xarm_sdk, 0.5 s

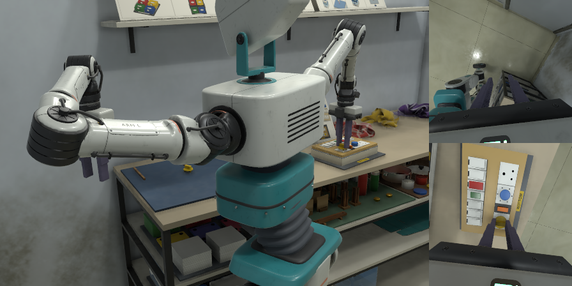R 106 -711 80, 0 0 -100, -96 28 0, 27. L 331 330 255, 0 0 -100, 99 12 0, 44. Base. Camera -503 893 634, 60 -74 -31, -79 -62 -4
right.set_servo_cartesian([105.7, -711.4, 80.4, -179.9, 0.1, -106.2])
right.set_gripper_position(178)
left.set_servo_cartesian([330.6, 329.5, 255.1, -180.0, 0.2, 97.1])
left.set_gripper_position(295)
base.move(0.0, 0.0, 0.0)

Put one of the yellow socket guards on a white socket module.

right.set_servo_cartesian([105.8, -711.4, 71.7, -179.9, 0.1, -106.2])
right.set_gripper_position(0)
